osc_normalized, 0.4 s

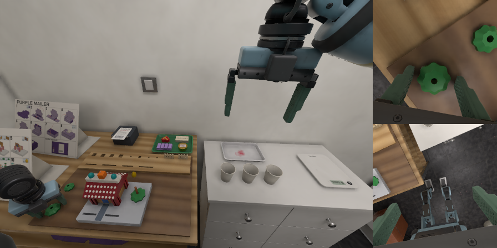R 426 -72 441, 0 0 -100, 0 -100 0, 110. L 297 576 26, 10 14 -98, 80 -60 0, 62. Base. Camera 142 19 579, 82 18 -54, 21 -98 0

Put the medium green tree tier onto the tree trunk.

[0.000, 0.000, 0.000, 0.000, 0.000, 0.000, -1.00, 0.001, 0.001, -0.006, 0.000, 0.000, 0.000, 0.27, 0.000, 0.000, 0.000]
